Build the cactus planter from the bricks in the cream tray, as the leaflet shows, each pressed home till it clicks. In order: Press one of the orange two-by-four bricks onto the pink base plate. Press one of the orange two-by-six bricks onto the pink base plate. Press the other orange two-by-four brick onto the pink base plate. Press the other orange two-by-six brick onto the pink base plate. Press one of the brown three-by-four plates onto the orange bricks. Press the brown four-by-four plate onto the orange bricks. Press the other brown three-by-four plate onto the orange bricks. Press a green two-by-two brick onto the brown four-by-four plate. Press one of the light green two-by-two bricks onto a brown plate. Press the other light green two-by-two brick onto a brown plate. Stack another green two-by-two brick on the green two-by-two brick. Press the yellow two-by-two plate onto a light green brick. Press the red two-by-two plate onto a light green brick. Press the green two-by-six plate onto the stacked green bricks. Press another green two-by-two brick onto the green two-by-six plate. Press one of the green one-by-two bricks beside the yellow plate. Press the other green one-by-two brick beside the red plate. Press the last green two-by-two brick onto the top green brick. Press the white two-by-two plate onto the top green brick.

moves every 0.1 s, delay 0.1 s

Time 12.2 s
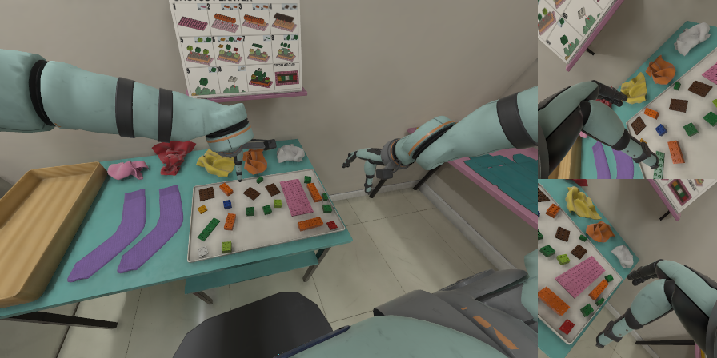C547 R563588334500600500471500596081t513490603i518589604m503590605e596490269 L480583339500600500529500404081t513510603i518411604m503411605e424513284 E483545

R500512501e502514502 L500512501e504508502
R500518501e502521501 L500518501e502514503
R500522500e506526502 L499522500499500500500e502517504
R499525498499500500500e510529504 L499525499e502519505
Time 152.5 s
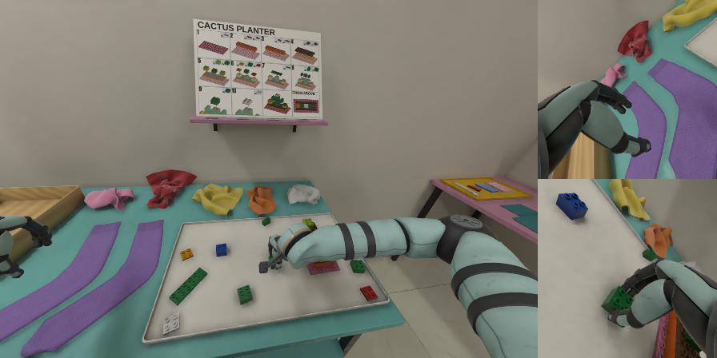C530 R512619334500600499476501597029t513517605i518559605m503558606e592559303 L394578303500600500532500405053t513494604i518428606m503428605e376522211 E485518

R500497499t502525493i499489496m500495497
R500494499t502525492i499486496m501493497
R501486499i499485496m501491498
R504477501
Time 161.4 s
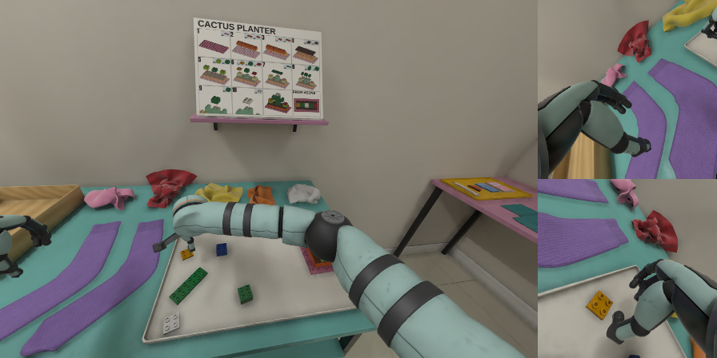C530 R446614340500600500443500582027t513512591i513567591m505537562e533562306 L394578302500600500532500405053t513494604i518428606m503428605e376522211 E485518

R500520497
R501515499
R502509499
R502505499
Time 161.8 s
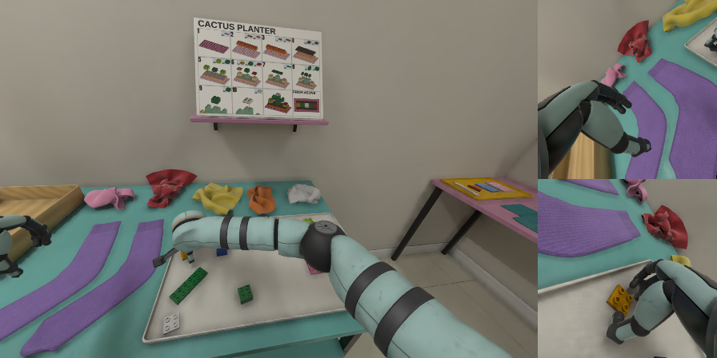C530 R445623339500600500443500582027t513512591i513567591m505537562e532567304 L395578302500600500532500405053t513494604i518428606m503428605e376522211 E485518

R501503499
R501502499500500499500
hold
hold
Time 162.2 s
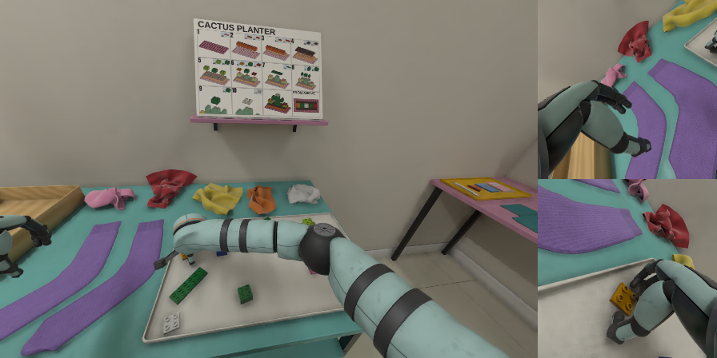C530 R445624339500600500443500582027t513512591i513567591m505537562e531568304 L394578303500600500532500405053t513494604i518428606m503428605e376522211 E485518

Rt500503500i500498501
Rt501505500i501495501
hold
hold
R502502498i500495501
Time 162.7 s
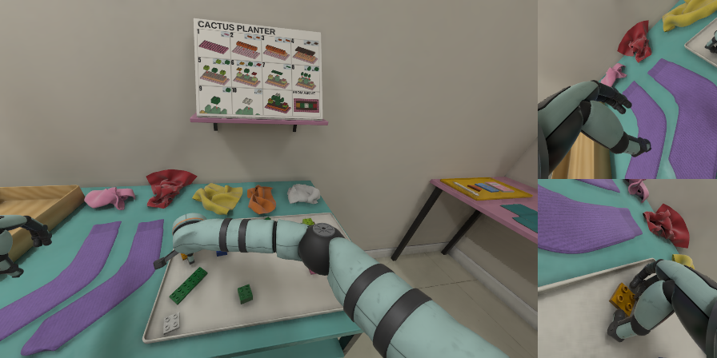C530 R445624339500600500443500582023t514516590i513566591m505537562e531568304 L394578303500600500532500405053t513494604i518428606m503428605e376522211 E485518

hold
Rt499496500
hold
hold
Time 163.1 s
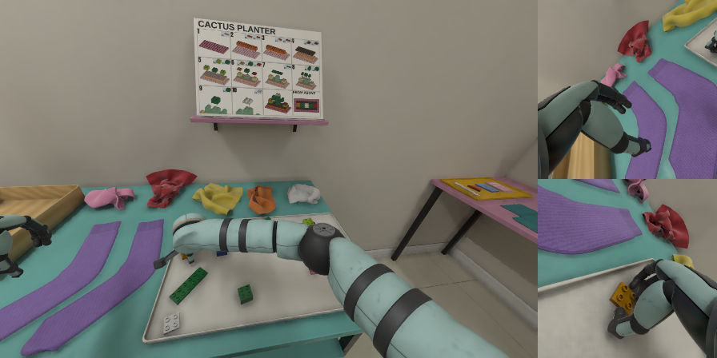C530 R445624339500600500443500582021t514517591i513565591m505537562e531568304 L394578303500600500532500405053t513494604i518428606m503428605e376522211 E485518

Ri501495500
Ri500499500
Rt501506499i501494499m500500499
Rt501512498i502488497m500500497
Rt501516496i502484495
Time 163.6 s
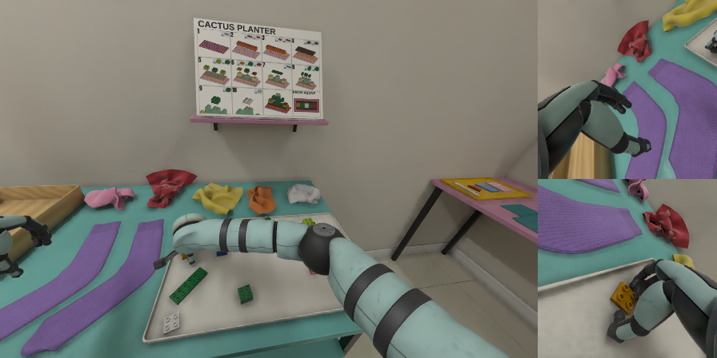C530 R445624339500600500443500582022t513515590i514563590m505537562e531568304 L394578303500600500532500405053t513494604i518428606m503428605e376522211 E485518

Rt501515497i502487496m500500497
Rt502514496i502489496m500500497
R501500500
R501498500t502514496i502487496m500500497
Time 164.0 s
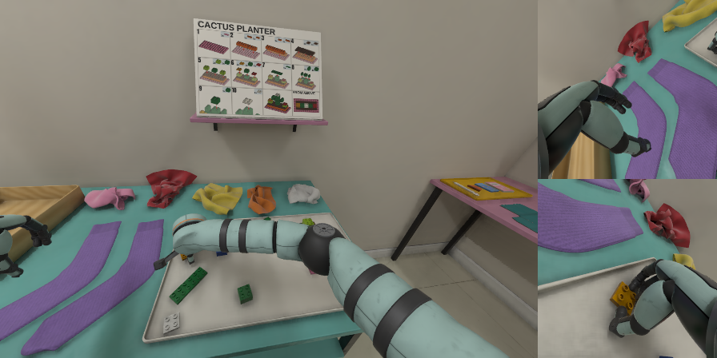C530 R445624339500600500443500582016t514519590i514558590m505537558e531569304 L394578303500600500532500405053t513494604i518428606m503428605e376522211 E485518

R501496500i502487495
R501492500m500500498e499494501
R501490499m500500498e499493501
R502490498e500495500
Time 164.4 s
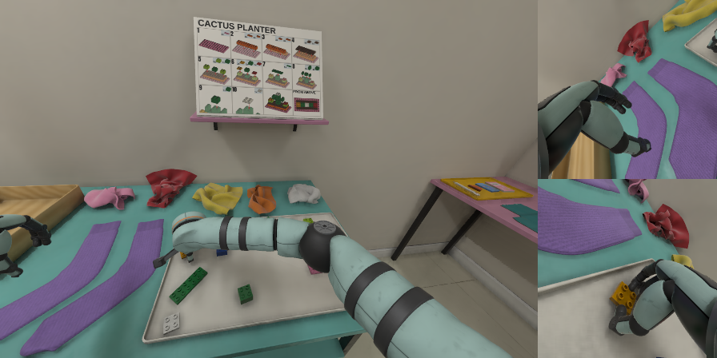C530 R445622339500600500443500582015t514520590i514559591m505537555e532567304 L395578302500600500532500405053t513494604i518428606m503428605e376522211 E485518

R504491499
R512488502500497500500m500501498
R522485506500493500500
R537482510500488500500
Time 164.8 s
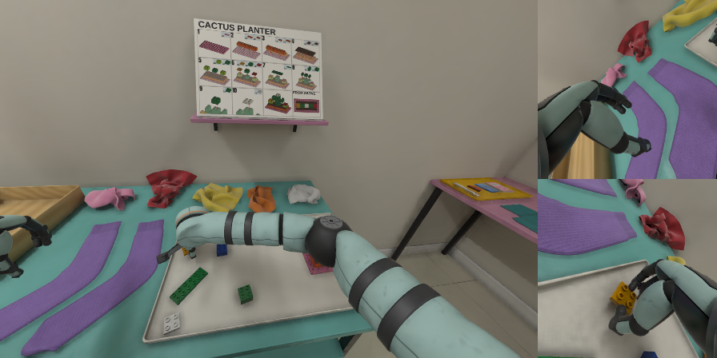C530 R449618340501600500440500580015t514520590i514559591m505537553e534565306 L395578303500600500532500405053t513494604i518428606m503428605e376522211 E485518

R550481514500483500500
R558481515499481500500
R561481516499480500500
R561481517499479500500
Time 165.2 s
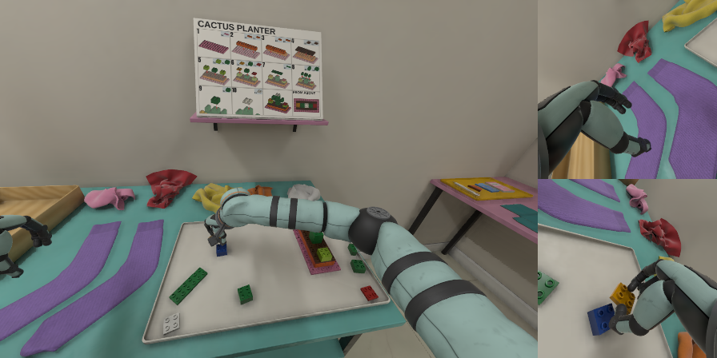C530 R470611346500600500422500563015t515521590i514559591m505538552e556562310 L394578302500600500532500405053t513494604i518428606m503428605e376522211 E485518

R561483517499479500500t500514496i503483492
R562487518499479500500
R562491518499479500500
R562495518500480500500
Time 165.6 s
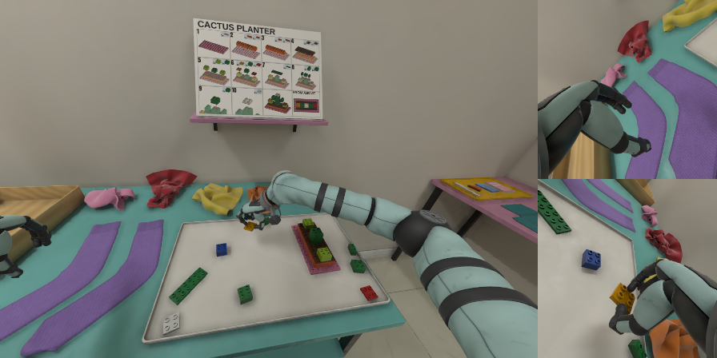C530 R496605354500600500407500536014t515521590i514559592m505538552e578561308 L394578303500600500532500405053t513494604i518428606m503428605e376522211 E485518

R562498517500480500500
R562499517499479499500
R560499517499479499500
R556502516500481500500
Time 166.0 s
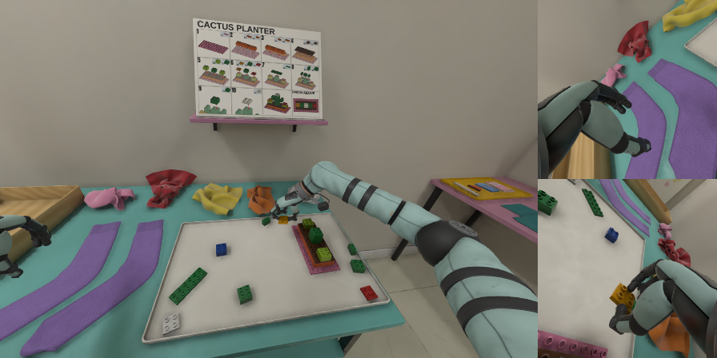C530 R523604361500600500400500506014t515521590i514559592m505538552e589563304 L394578303500600500532500405053t513494604i518428606m503428605e375522211 E485518

R550504513500483500500
R536504509500488499500
R522504505500493499500
R510502502500496499500
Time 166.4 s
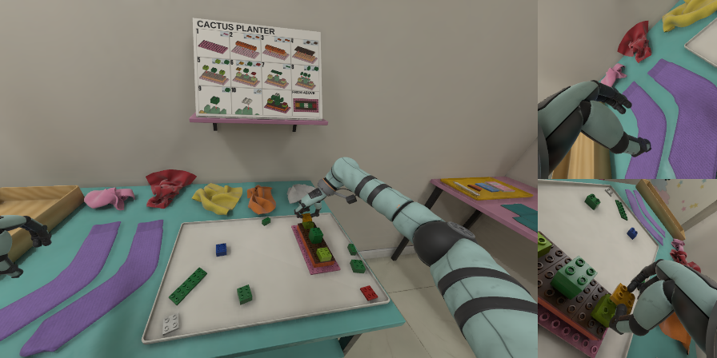C530 R541606366500600500401500484014t514521590i514559592m505538552e588564304 L394578302500600500532500405053t513494604i518428606m503428605e375522211 E485518

hold
hold
R501498498
hold
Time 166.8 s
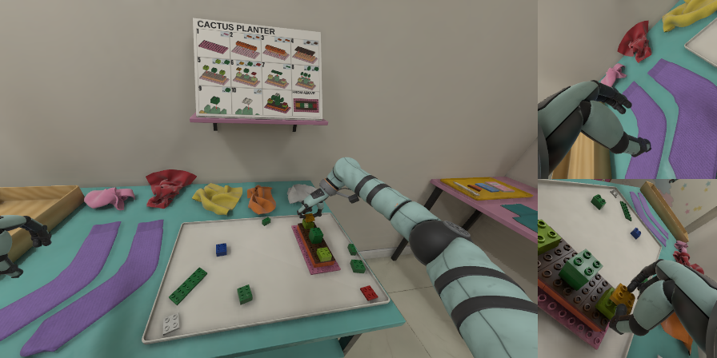C530 R543607367500600500402500482014t514521590i514559592m505538552e586564305 L394578302500600500532500405053t513494604i518428606m503428605e375522211 E485518

R501499499499497505500t499513496i503483490
R502501499497492513500
R502503498496492514500
R501504498498496508500e482509504
